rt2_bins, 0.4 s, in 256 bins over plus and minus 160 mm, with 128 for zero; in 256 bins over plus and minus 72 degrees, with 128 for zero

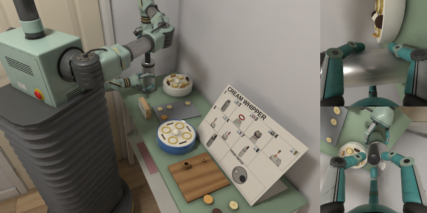R 585 -85 288, 0 0 -100, 58 82 0, 38, tips 0 -27 147, 24 13 147, -23 14 147. L 598 -97 88, 86 -50 -10, -33 -40 -86, 80, tips 0 43 145, 31 -11 144, -57 -37 146. Base. Camera -393 -762 813, 67 40 -62, 52 -85 1

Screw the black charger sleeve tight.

0 85 117 152 132 111 128 185 128 128 128 128 128 128 128 128 128 128 128 129 128 128 128 56 128 145 128 147 115 129 117 124 128 128 128 128
